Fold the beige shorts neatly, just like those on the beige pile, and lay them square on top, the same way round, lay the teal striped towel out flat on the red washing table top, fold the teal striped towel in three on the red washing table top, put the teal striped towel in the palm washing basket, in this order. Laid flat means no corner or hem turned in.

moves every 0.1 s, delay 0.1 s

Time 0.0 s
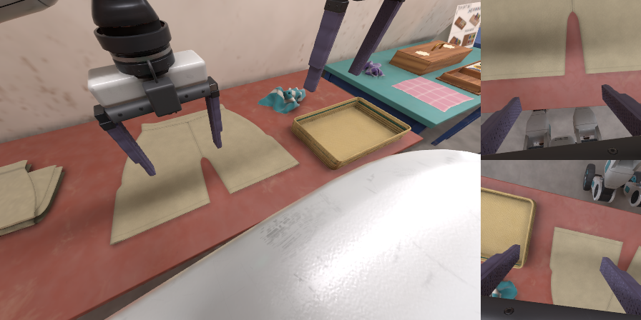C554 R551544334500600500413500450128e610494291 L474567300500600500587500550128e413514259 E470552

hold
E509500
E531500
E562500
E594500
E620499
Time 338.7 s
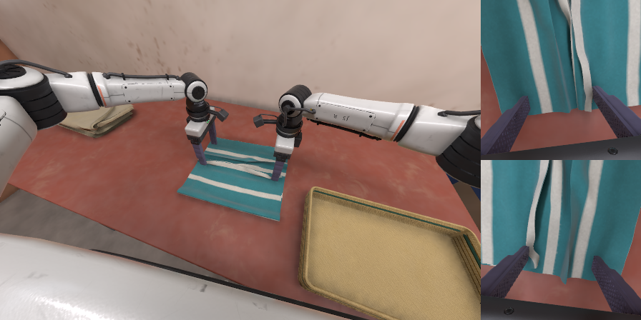C551 R536621339501600503527497596100e586541284 L471621357501600503472503404100e413535309 E512550

R501495504 L502495504
R501497503 L501496503
L500498502
hold
hold
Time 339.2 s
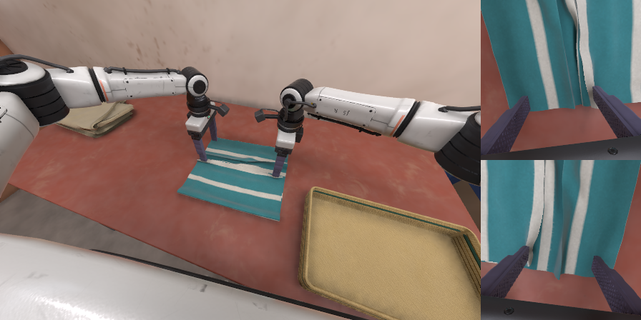C551 R536618341501600503527497596100e585540284 L471618359501600503472503404100e414534310 E512550

R498497499500500500476 L501498498500500500476
R496494497499500501500 L502495496499500500500
R493492495498500501500 L504492493497500501500
R492492494497500501500 L506492489496499501500
R491495494497500501500 L507495487
R490500493 L506500487499500501500
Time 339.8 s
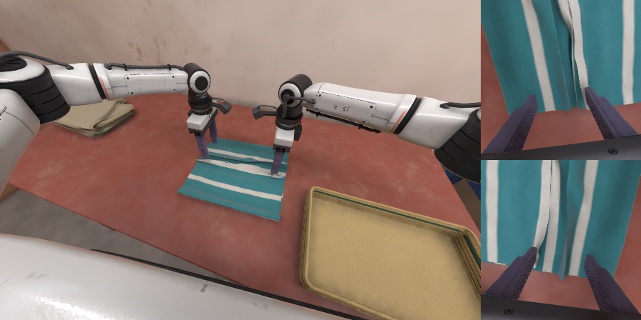C551 R534615339500600500527500596076e584539284 L473615356500600500473500404076e415533310 E512550

R490504493 L506504488
R492508495 L506508490
R495512497 L504512494
R498514499 L502514498
R500512500 L501512500
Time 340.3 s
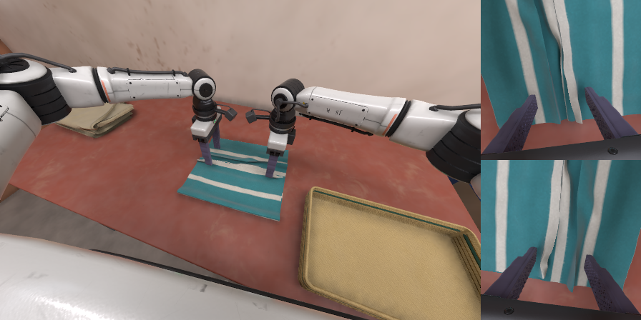C551 R529618336500600499527501596076e582540285 L476618351499600499473499404076e416534310 E512550

R500508500 L500509500
R500504500
hold
hold
L500500500
R500502500 L500501500
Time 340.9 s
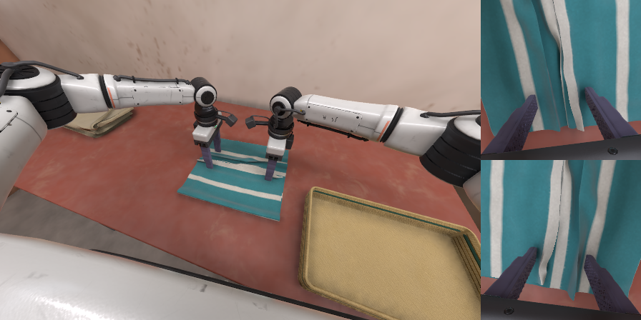C551 R529622336500600499527501596076e582542285 L476622350499600499473499404076e416536311 E512550

R500503500 L500502500
R500503500 L500503500
R500503500 L500503500
R499503500
R499503500 L500501500
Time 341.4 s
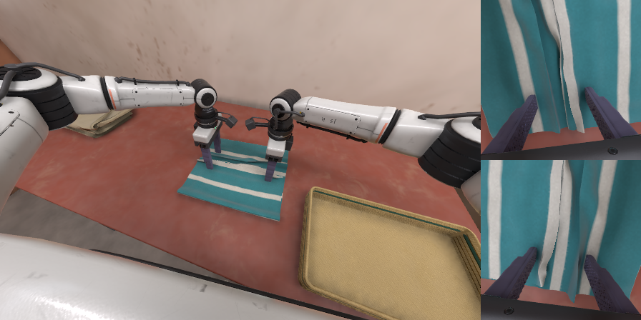C551 R529624336500600499527501596076e582543285 L476623350499600499473499404076e416537311 E512550

R500503500 L500501500
R500504500
L500502501
hold
L500502500
hold
R500504500
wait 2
R499504496499500500522 L499502496499500500522
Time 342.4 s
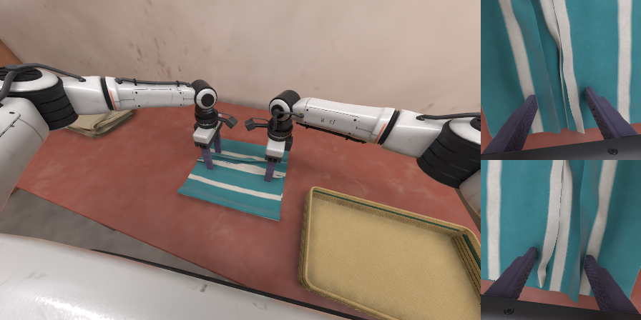C551 R529624337500600499527501596076e582543285 L476624351499600499473499404076e416537311 E512550

R497504489 L497502490
R497504487 L497502488
hold
hold
hold
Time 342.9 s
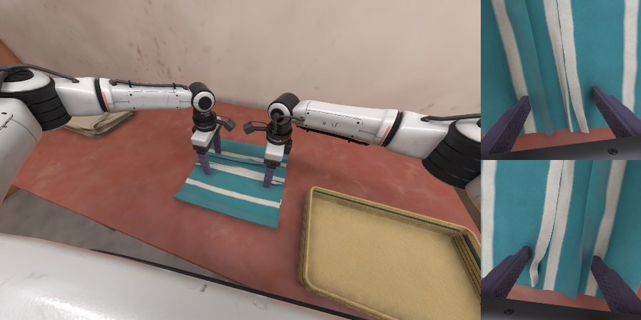C551 R528624333500600499527501596098e583543285 L475624347500600499473499404098e414537310 E512550

L499502499
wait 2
R501504498499501500520 L499502498499500500520
R499504493 L498502493
R498504488499500500500 L496502488
R499504490 L497502491
R500503496 L499502497
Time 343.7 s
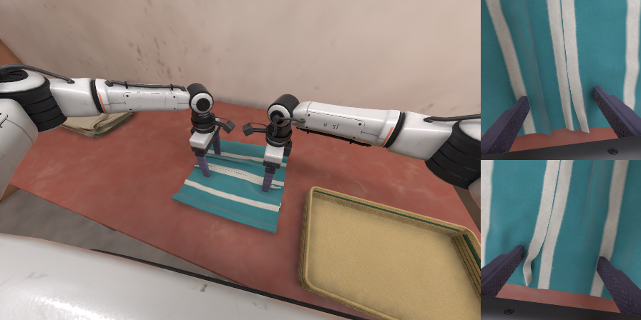C551 R527624331500600499528501596117e585543284 L475624345500600499473499404102e412537309 E512550

L499502499
R500504499
hold
hold
R500497499 L499496499
R501491499 L499490500
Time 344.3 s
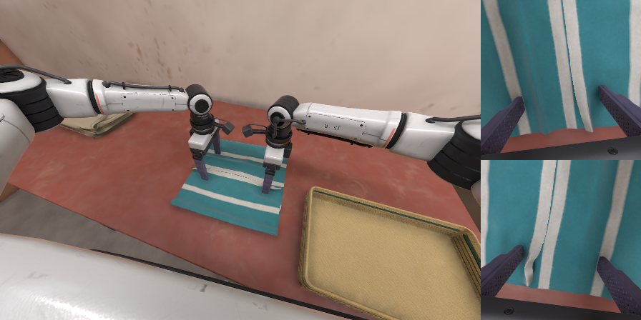C551 R527624330500600499528501596118e585543284 L474624344500600499473499404118e411537309 E512550

R501486501499500501500 L500485501499500501500
R501486501 L500486501
R501491501 L501492501
hold
L500500500
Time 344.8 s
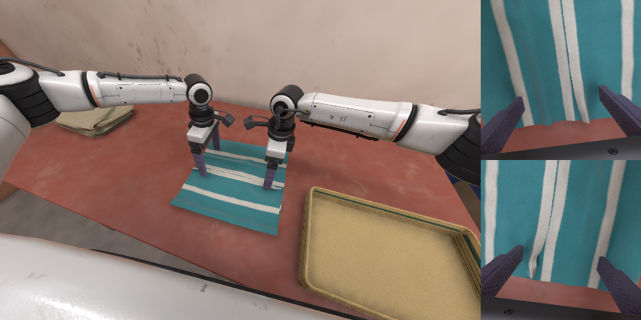C551 R527618330499600498527502596118e586540284 L474618344499600498473498404118e411534309 E512550

hold
R500500500500500500460 L500499501500500500460
R502498504500500500460 L500498504500500500460
R505495508500500500460 L501495508499500500460
R508493513500500501500 L501493514499500500460
R511492517 L500492520500500500460
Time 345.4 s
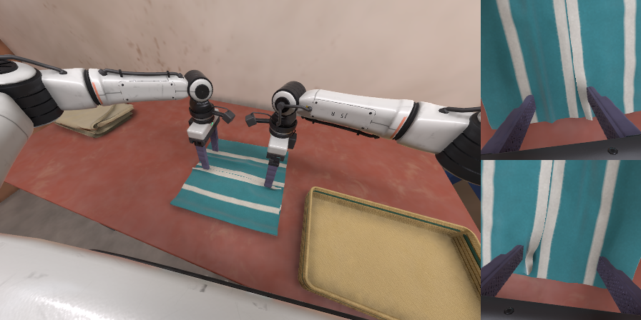C551 R529617332499600498527502596112e585540284 L475616347499600497473497404078e412534309 E512550

R512492519500500501460 L500493522500500500460
R511493519500500501460 L501494522500500500460
R512496519500500501475 L500497523500500500460
R513499520 L499499524e515498504
R513502520 L499501524
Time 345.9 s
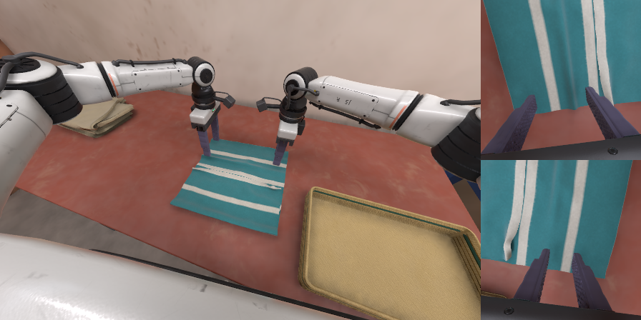C551 R536613343496600497527504596036e584539285 L475613359499600496473496404078e419534311 E512550

R513504519 L499503524
R512505519 L499506523501500500477
R512506519501500500500 L499506524
R511509518 L500508523
R510511516 L500511520
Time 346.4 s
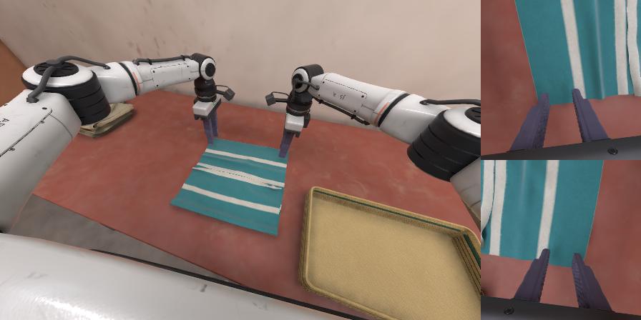C551 R543615353496600497527504596036e577541287 L474615372499600496473496404036e430537314 E512550

R507511511 L500512513
R504510506 L500510507
R501506502 L500506503
L500502501
hold
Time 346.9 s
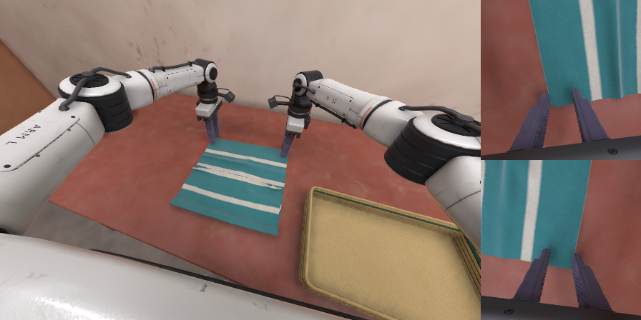C551 R545620357496600498527503596036e571544288 L474620377499600497473496404036e439541314 E512550

L499500500500500500500
hold
R501501501
R501502501 L501502501
R501504502500500501500 L501504502
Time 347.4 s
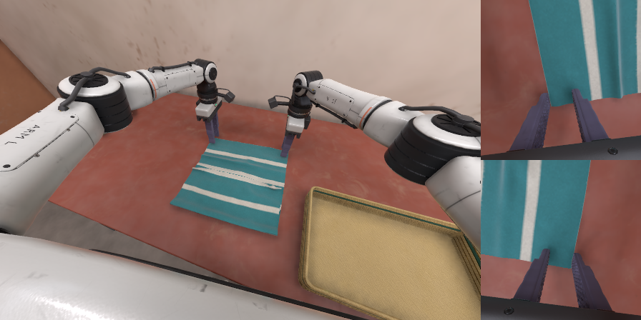C551 R546621357496600498527503596036e571544288 L474620377499600497473497404036e438541314 E512550

R502504503 L502505501
R502504502501500501500 L501504501
hold
R501501500
L500501500
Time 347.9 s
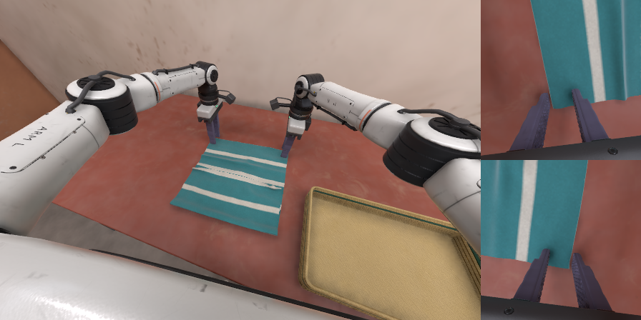C551 R546622358495600499527502596036e571545288 L474622378499600497473496404036e440542314 E512550

hold
hold
R500501500 L500501500
R500502500 L500502500
R500503500 L500503500
R500503500 L500503500
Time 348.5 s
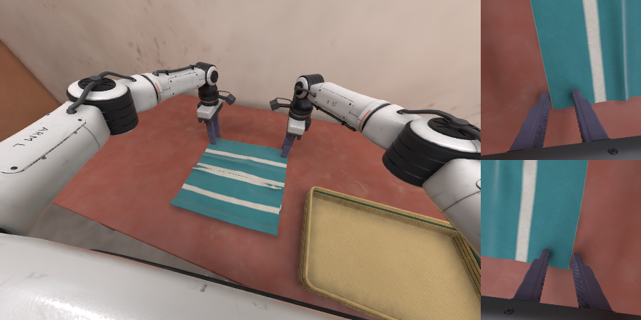C551 R546623358495600499527502596036e571545287 L474623378499600497473496404036e440543314 E512550

R500503500 L500503500
R500503501
R500504500
hold
L500501501
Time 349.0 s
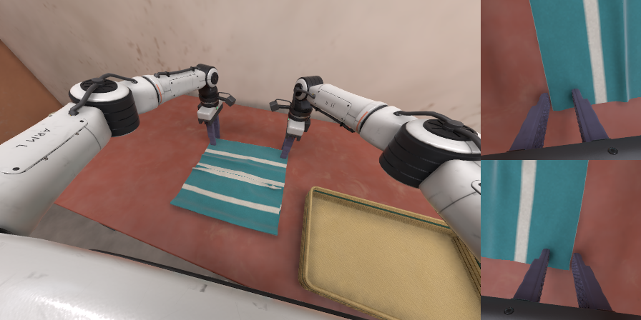C551 R546624358495600499527502596036e570546288 L475624378499600497473497404036e441544314 E512550

R500503500 L500502501
hold
hold
hold
R500503499500500500490 L500502498500500500490
R499503495500500500490 L499502495500500500490
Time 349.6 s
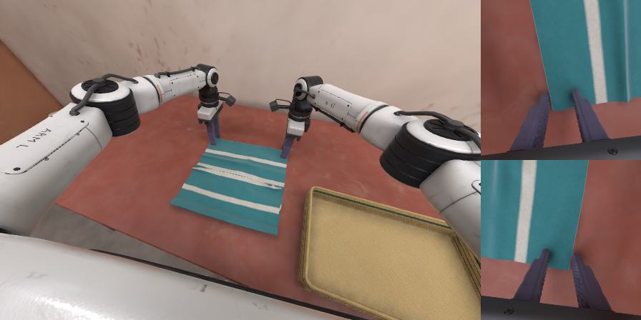C551 R546624358495600499527502596036e570546288 L474624378499600497473497404036e441544314 E512550

R498503494500500500490 L498502493500500500482
R499503496
R500503499499500500490
hold
R500503500500500500497
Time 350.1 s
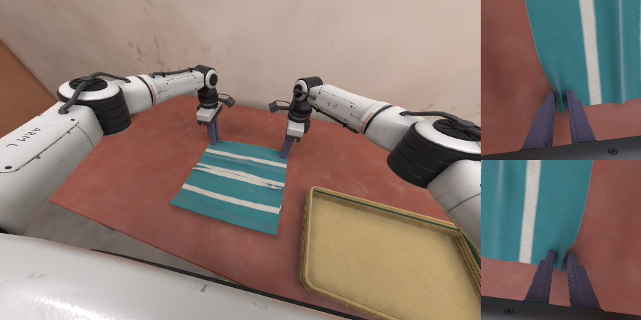C551 R546624357495600498527503596020e573546287 L474624376499600497473497404018e437543314 E512550

hold
hold
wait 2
R500503498500500501491 L499502498500500500491
R499503495500500501491 L498503495500500500491
R499503494500500500495 L498503494499500500491
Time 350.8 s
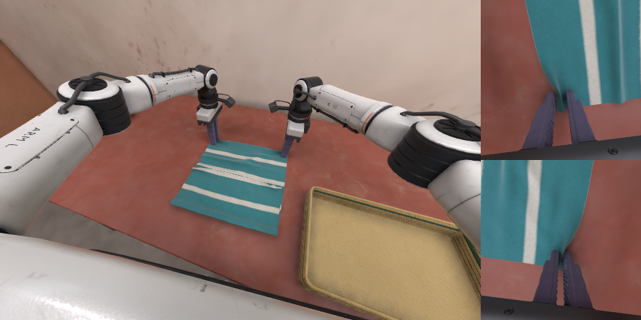C551 R546624356495600498527503596008e573546287 L474624376499600497473497404018e436543314 E512550

hold
R500504499
L500504499
hold
L500504500500500500495
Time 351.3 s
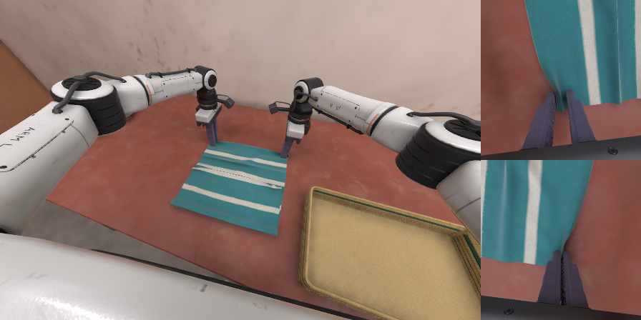C551 R545624355495600499527502596003e576546287 L474624374499600497473496404010e435543314 E512550

L500504500500500500495
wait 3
L500504500500500500490
hold
hold
R500500498500500500500 L499500498500501499500
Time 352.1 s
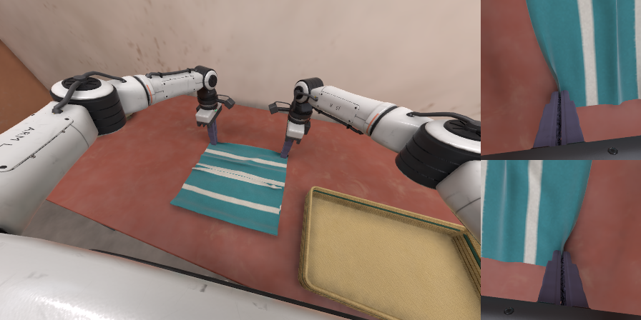C551 R545624355495600499527503596003e576546287 L474624374499600497473497404002e434543314 E512550

R499496497501501499500 L499496497501501499500
R499489495 L498490495502500499500
R498484493501500499500 L498485493502500499500
R498484492503500499500 L498484492503501499500
R498485491504500499500 L498485491503501499500
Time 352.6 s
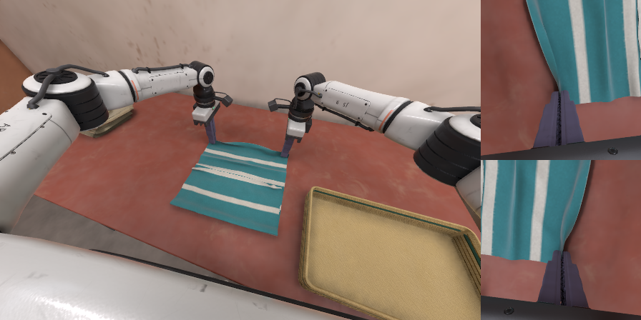C551 R544618352497600501528500596002e580543286 L473619371500600500472501404002e427540313 E512550

R498485490503500499500 L497485491503500499500
R497485490502500498500 L497485490503500499500
R497487490503500498500 L497486490503500498500
R497487490503500499500 L497487490503500498500e483488494
R497487489503500499500 L497487489503500499500e483490493
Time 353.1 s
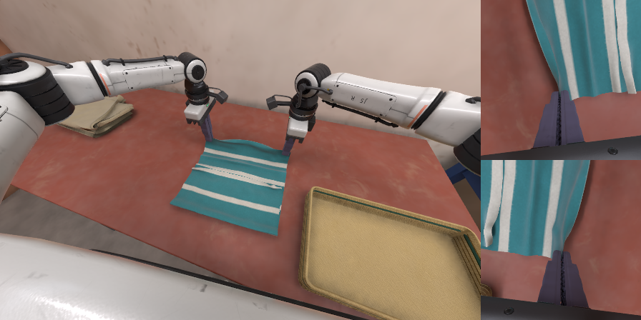C551 R543610347500600509528492596002e589537283 L471611366503600507472508404002e416535310 E512550

R497486489503500498500 L497487488504500499500e483494493
R497487488503500498500 L497488488504500499500e482493491
R497488488504500498500 L496487489504500499500
R497488488504500498500 L497488488504500499500
R497489488504501498500 L497489488503500499500
